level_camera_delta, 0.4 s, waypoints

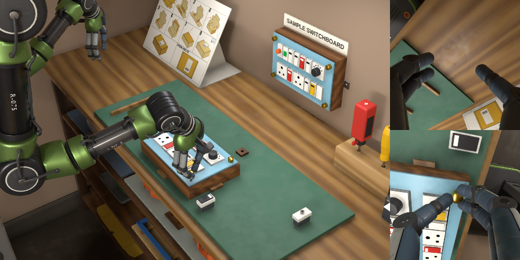R -61 909 1072, 0 100 0, -67 0 -74, 5, tips 0 -11 144, 12 11 146, -12 10 146. L -377 840 1644, 0 100 0, 23 0 97, 56, tips 0 37 146, 12 -36 146, -12 -36 147. Base. Camera 1006, -3 59 81, 100 6 0

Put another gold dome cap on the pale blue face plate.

R500502500495500505495t500509496i500491496m500491496 L499500500500500500501t500500499i500500500m500500500 B500500500
